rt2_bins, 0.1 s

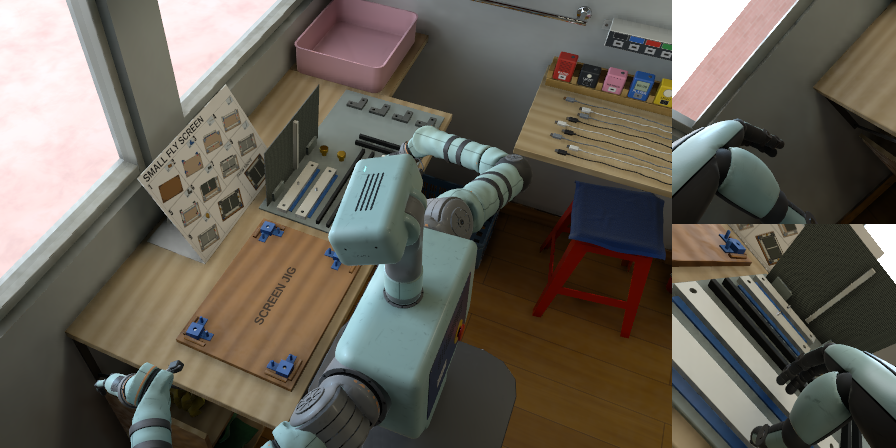R 273 -632 72, 0 0 -100, 100 6 0, 46, tips 13 10 105, 18 69 105, 3 69 105. L 515 251 131, 10 -1 -99, -99 0 -10, 81, tips 13 10 103, 18 -89 104, 3 -90 105. Base. Camera -143 632 1384, 28 -60 -75, -91 -42 0

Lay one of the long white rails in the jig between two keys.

0 127 125 124 128 128 128 109 128 128 128 128 128 128 128 128 128 128 128 128 128 128 128 0 128 128 128 128 128 128 128 128 128 128 128 128
